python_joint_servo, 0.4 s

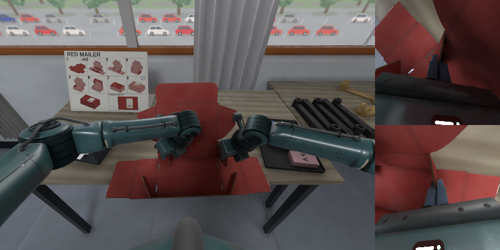R joints 67 44 -84 107 58 -65 48, 489 -133 58, 33 20 -92, 33 -94 -9, 2. L joints 72 13 -91 84 54 -102 109, 492 80 55, 21 39 -90, 63 -76 -19, 2. Torso joints 319. Base. Head 0 41. Camera 113 0 535, 75 0 -66, 0 -100 0
right.servo_j([1.169, 0.776, -1.475, 1.873, 1.014, -1.141, 0.840])
right.gripper.move(0.002)
left.servo_j([1.259, 0.221, -1.581, 1.471, 0.948, -1.789, 1.903])
left.gripper.move(0.002)
torso.move(0.319)
base.move(0.000, 0.000, 0.000)
head.move(0.001, 0.720)

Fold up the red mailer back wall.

right.servo_j([1.105, 0.864, -1.478, 1.959, 0.877, -0.992, 0.781])
right.gripper.move(0.000)
left.servo_j([1.260, 0.514, -1.686, 1.899, 0.718, -1.505, 1.702])
left.gripper.move(0.000)
head.move(-0.002, 0.721)
